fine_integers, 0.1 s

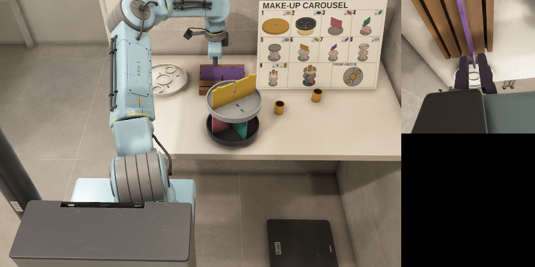R 662 -159 121, 0 -1 -100, -100 0 0, 15. Camera -460 -169 996, 66 4 -75, 3 -100 -3
66223,-15929,12127,22224,-22144,137,1500

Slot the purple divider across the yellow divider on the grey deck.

66290,-16202,11327,22224,-22144,138,1500
